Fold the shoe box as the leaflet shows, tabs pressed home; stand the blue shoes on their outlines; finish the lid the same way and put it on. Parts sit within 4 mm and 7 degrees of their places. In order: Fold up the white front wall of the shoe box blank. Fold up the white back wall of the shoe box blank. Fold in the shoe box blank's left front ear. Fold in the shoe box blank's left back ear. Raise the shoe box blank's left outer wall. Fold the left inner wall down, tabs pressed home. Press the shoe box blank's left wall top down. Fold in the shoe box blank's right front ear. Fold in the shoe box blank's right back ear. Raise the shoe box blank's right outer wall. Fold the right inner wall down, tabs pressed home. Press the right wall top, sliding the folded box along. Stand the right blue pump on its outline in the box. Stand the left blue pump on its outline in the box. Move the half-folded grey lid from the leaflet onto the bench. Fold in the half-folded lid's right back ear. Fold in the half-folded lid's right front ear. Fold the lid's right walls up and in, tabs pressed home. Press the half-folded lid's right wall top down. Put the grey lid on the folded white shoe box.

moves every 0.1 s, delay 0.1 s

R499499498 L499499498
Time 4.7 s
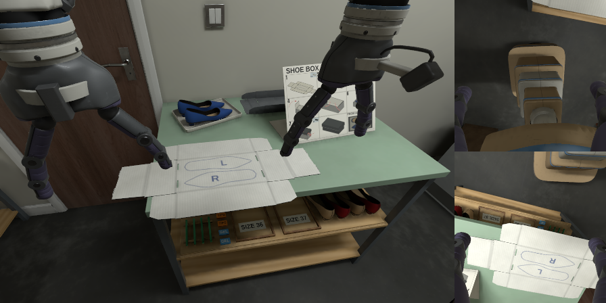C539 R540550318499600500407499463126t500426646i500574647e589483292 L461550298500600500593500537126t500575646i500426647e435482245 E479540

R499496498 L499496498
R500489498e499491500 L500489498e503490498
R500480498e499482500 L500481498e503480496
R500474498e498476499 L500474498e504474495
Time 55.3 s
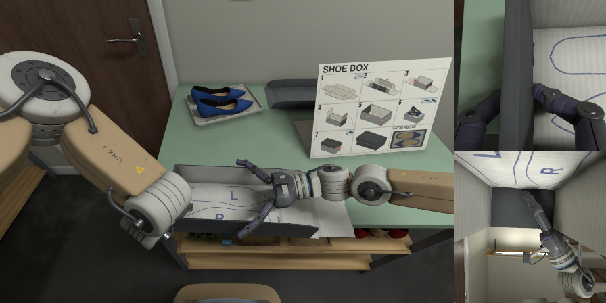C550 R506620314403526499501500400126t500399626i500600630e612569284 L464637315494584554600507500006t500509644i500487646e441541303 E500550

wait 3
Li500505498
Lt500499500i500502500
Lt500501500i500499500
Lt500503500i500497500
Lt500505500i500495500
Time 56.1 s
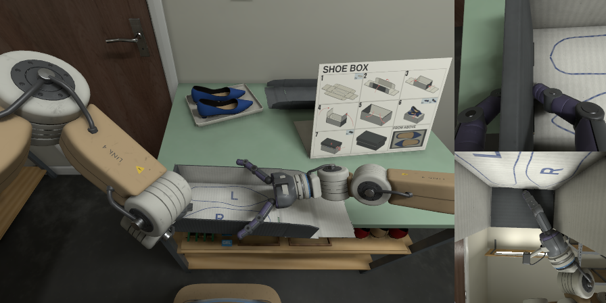C550 R506620314403526499501500400126t500398626i500600630e612569284 L464637315494584553600507500007t500510645i500486646e441541303 E500550

Lt500508501i500493500
R499499499 Lt500507501i500496500
Rt500501500 Lt500505501
L499496499
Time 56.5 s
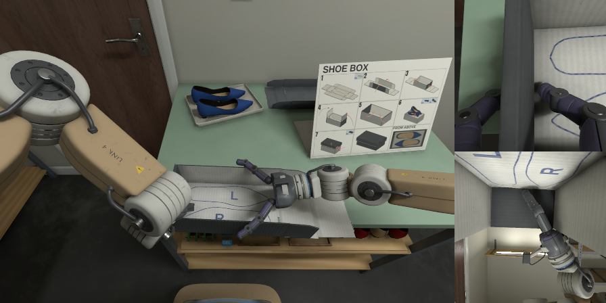C550 R505620314403526499501500400126t500398626i500600630e612569284 L464637315494584553600507500021t500518645i500480646e441541303 E500550

L498480500498500498500e490477501
L497463501492500496500t500501500e469456501
L498456501485499496500
L499456502482500497500
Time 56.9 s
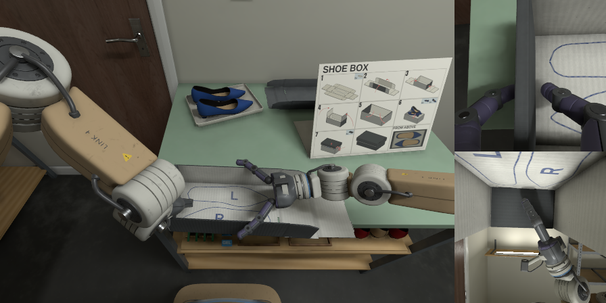C550 R505620314403526499501500400126t500399627i500600630e612569284 L463630316496587549600505500023t500520646i500480646e436532304 E500550

Rt500499499 L500457502481500497500
L500460502481500497500
L500473500487500498500
Rt500498499
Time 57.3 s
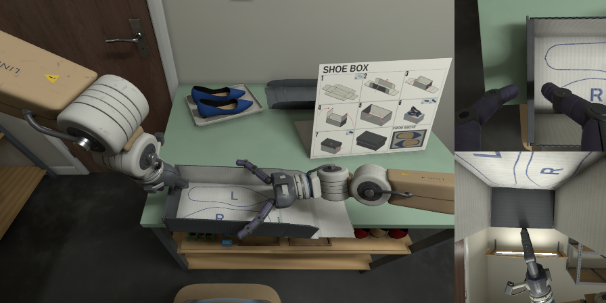C550 R506620314403526499501500400126t500400627i500600630e612569284 L464613316500597526600500500023t500520646i500480646e419516300 E500550

L500498499
hold
Rt500499499
hold
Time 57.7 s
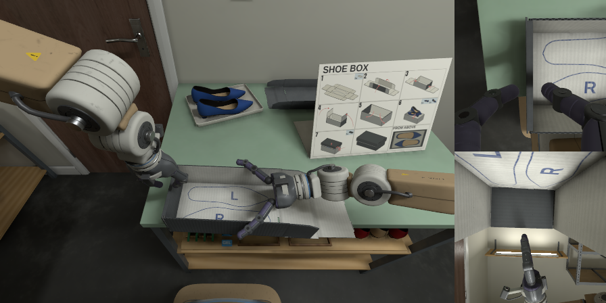C550 R506620314403526499501500400126t500398626i500600630e612569284 L464611316500598521600500500023t500520646i500480646e418515299 E500550

L499499498
L498499498
L498499498
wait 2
Lt500504500i500496500
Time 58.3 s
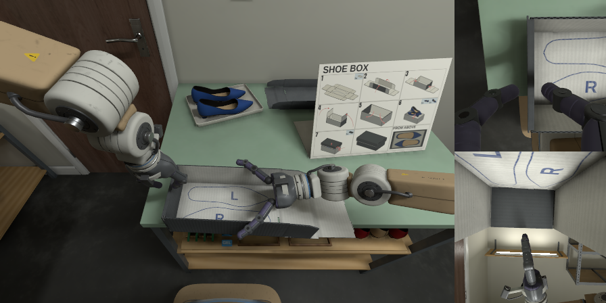C550 R506620314403526499501500400126t500398626i500600630e612569284 L463611316500598521600500500023t500520646i500480646e418515299 E500550

Lt500516500i500484500
Lt500527500i500473500
Lt500533500i500465500
Lt500536500i500462500
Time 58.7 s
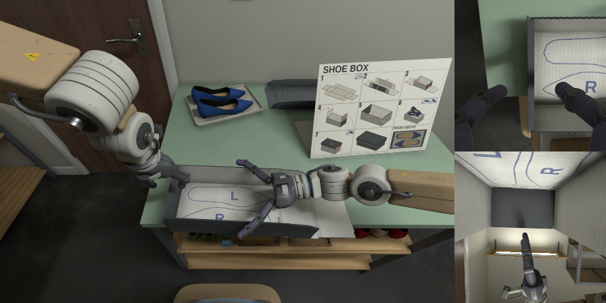C550 R506620314403526499501500400126t500398626i500600630e612569284 L463611316500598521600500500063t500541646i500461647e418515299 E500550

Lt500534495i500461494
Lt500533488i500462486
Lt500531481i500467482
hold
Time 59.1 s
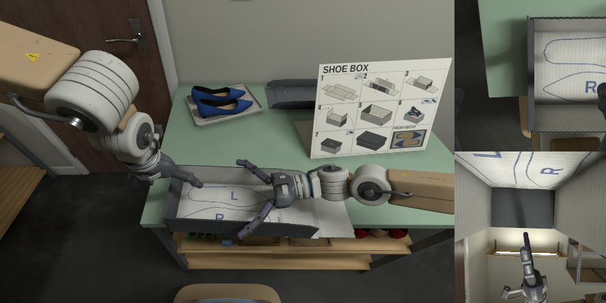C550 R506620314403526499501500400126t500398626i500600630e612569284 L463611316500598521600500500126t500586639i500414639e418515299 E500550

hold
Rt500499498 Lt500503496
R500498499
R504491500499501496500t500498498
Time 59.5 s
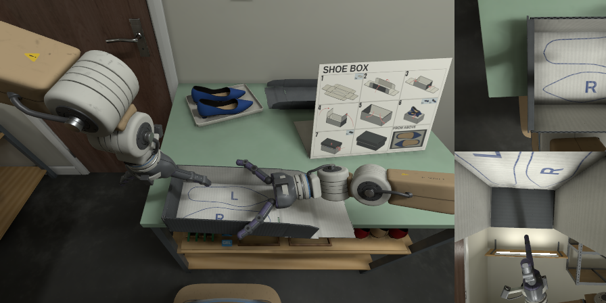C550 R506620314403526499501500400126t500400627i500600630e612569284 L463611316500598521600500500126t500601627i500398629e418515299 E500550

R510482500499501491500
R516476500499502486500t500497498
R519477500500502482500t500503503i500496503
R519482499504499483500t500511509i500487508
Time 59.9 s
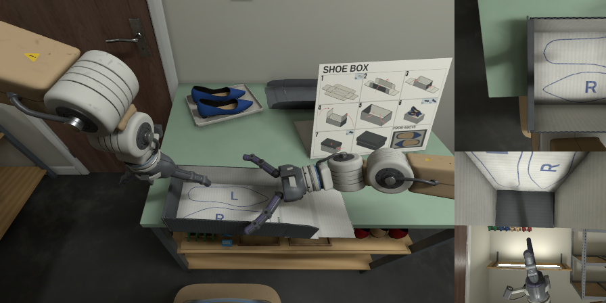C550 R511614314408540501498499400126t500399627i500600630e617562284 L463611316500598521600500500126t500601627i500398629e418515299 E500550

R518489496508496485500i500487508
R516494494510493487500t500513510i500489507
R516496493511491488500t500503502i500499500
R515497492512490488500t500505503i500495502
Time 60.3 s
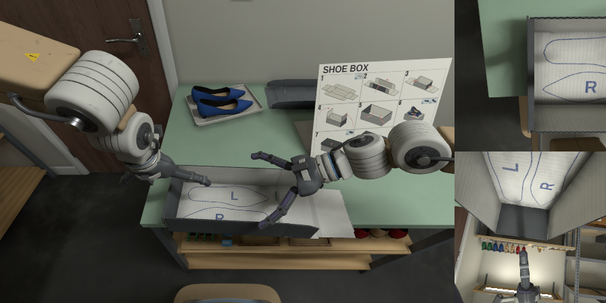C550 R519610313419558502505511401126t500413638i500587639e621550284 L463611316500598521600500500126t500601627i500398629e417515299 E500550

R516497493512489488500t500501500i500499501
R516496493511489488500t500503502i500495503
R515497492511489488500t500503502i500493504
R515497492510488488500t500503502
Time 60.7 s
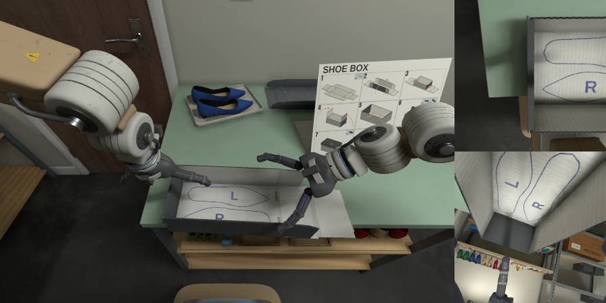C550 R526610311429570502523525406126t500415639i500584640e622543284 L463611316500598521600500500126t500601627i500398629e417515299 E500550

R515497493510488487500t500498499i500502499 L501499499
R515497493509487488500t500501501i500499501 L517501500501506500500
R515497492509487488500t500498499i500503499 L537502501501513500500
R516497492508487488500t500503502i500496502e495481504 L550503501502517500500
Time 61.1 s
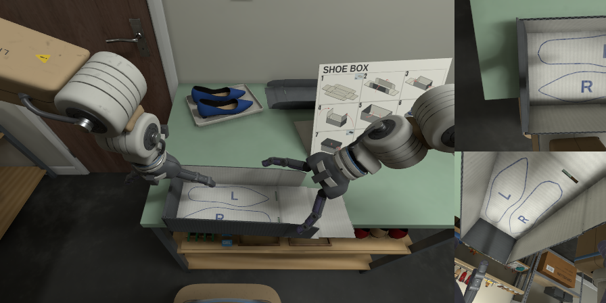C550 R533609308442581501544532416126t500416640i500581642e622536285 L468611316502598522600500494126t500601627i500398629e420515299 E500550

R516497492507486488500t500500501i500502500 L554504501503517500500
R515497493507486488500 L554504501503517500500e545506500
R514497493507486488500 L551504501503517500500e544505497
R515498493506486488500 L533516501502512499500
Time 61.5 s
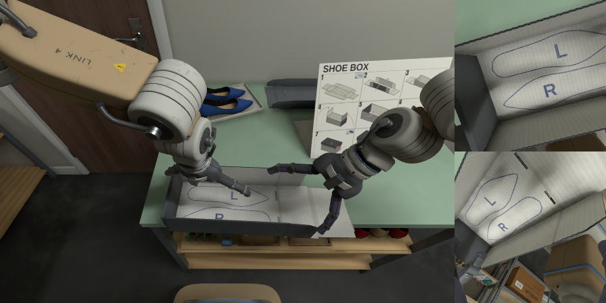C550 R540609305456590501565532431126t500416641i500583642e620529286 L491613317506597523595501470126t500601627i500398629e438517301 E500550

R515498492505485488500 L510530500501505499500
R514497493504485488500 L495539501501501499500
R514497493504485488500 L492541502
R515497492504485488500 L493541503
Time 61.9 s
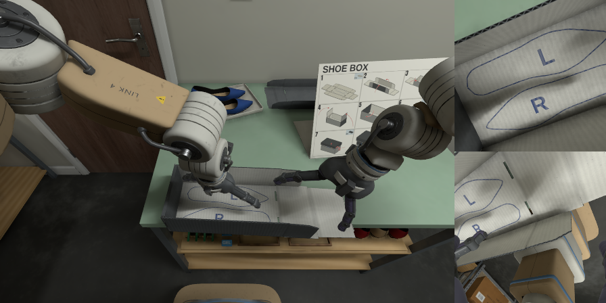C550 R547608303472596500582524449126t500416641i500583642e616523288 L496626318508597524593501463126t500601627i500398629e446526301 E500550

R515497492503485488500 L494540505
R515498492502484488500 L496532504
R515498492501484488500 L497520501
R515497492501484488500 L498514499e498517500
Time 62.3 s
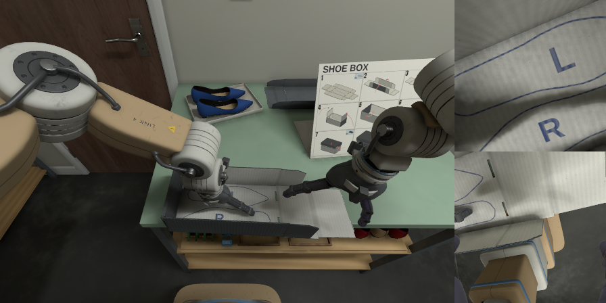C550 R555608300488599500595512470126t500416641i500583642e612518290 L494641320508597524593501463126t500601627i500398629e446538302 E500550

R515497492500485489500t500502501i500498501 L499513499e496517500
R515500490499486490500 L499509499e497512500
R517503486497488491500t500503501i500497501
R519509478494493495500t500502501 L498508499
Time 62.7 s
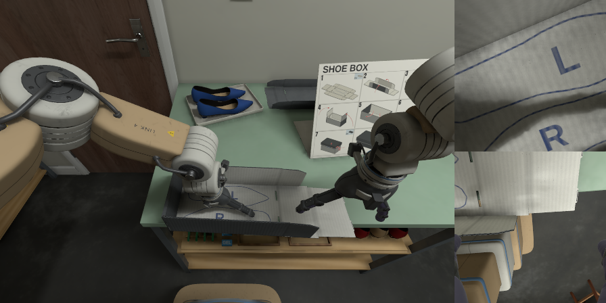C549 R562608297503600498600497491126t500418642i500582643e608515292 L494644321510596525593500462126t500601626i500396627e445542303 E500550

R520514470491498498500 Li500502502
R514512475493500500500e511509496
R505504489497500500500 Li500503502
hold
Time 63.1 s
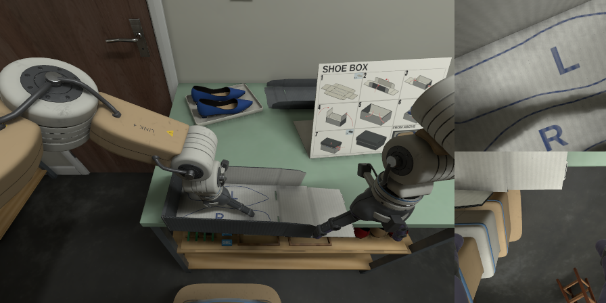C549 R569613287506599489600493496126t500419643i500580643e611518291 L494644321510597524593500462126t500601626i500395627e444543303 E500550

Li500504503
hold
Li500504503
hold
R499498500
hold
Li500505503
Li500505504
